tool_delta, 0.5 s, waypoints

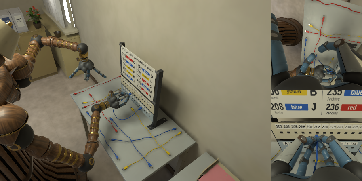R -56 1065 1168, 82 0 57, 41 70 -58, 2, tips 0 -9 177, 10 0 178, 0 13 178, -12 -1 178. L -390 972 1275, 0 100 0, -3 0 100, 20, tips 0 20 163, 146 0 158, 0 -20 162, -146 0 158. Base. Camera 2049, 1 65 76, 100 -2 0

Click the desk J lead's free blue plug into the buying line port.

R502501519495500494498t500508495i485500491m500485491r514501492 L500500500500500500501t500500500i499500500m500500500r500500500 B500500500
